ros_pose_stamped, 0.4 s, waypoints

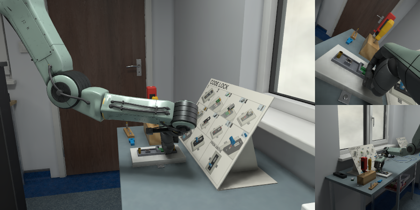R 498 187 28, -11 27 -96, -31 91 29, 0, tips 22 50 126, 25 64 130, 9 52 83, -13 49 74. Base. Camera 624 -615 398, -18 95 -24, 98 19 -1
pose: {position: {x: 0.4981, y: 0.1869, z: 0.0283}, orientation: {x: 0.161, y: -0.976, z: -0.141, w: 0.031}}
gripper: {position: 0.0000}
thumb: {thumb_x: 0.0220, thumb_y: 0.0500, thumb_z: 0.1261}
index: {index_x: 0.0251, index_y: 0.0641, index_z: 0.1295}
middle: {middle_x: 0.0085, middle_y: 0.0524, middle_z: 0.0830}
ring: {ring_x: -0.0134, ring_y: 0.0492, ring_z: 0.0736}
base: {forward: 0.0000, left: 0.0000, turn_left: 0.000}

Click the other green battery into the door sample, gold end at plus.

pose: {position: {x: 0.4972, y: 0.1874, z: 0.0163}, orientation: {x: 0.161, y: -0.977, z: -0.139, w: 0.033}}
gripper: {position: 0.0006}
thumb: {thumb_x: 0.0230, thumb_y: 0.0509, thumb_z: 0.1271}
index: {index_x: 0.0261, index_y: 0.0601, index_z: 0.1285}
middle: {middle_x: 0.0085, middle_y: 0.0527, middle_z: 0.0844}
ring: {ring_x: -0.0134, ring_y: 0.0493, ring_z: 0.0752}
